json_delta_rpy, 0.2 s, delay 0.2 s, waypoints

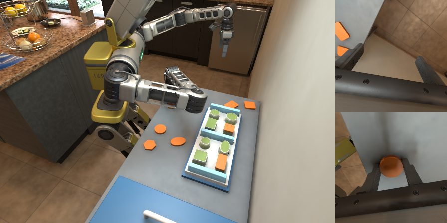R 250 37 14, 0 0 -100, 96 -29 0, 47. L 535 276 231, 0 0 -100, 0 100 0, 110. Base. Camera 266 -842 767, -3 74 -68, 100 4 0

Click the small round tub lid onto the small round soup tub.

{"right": {"position": {"x": 21.0, "y": -42.5, "z": 32.4}, "rotation": {"roll": 0.0, "pitch": -0.1, "yaw": 0.0}, "grip": 0.34}, "left": {"position": {"x": -0.3, "y": -0.2, "z": 0.2}}, "base": {"forward": -0.1, "left": 0.0, "turn_left": 0.0}}
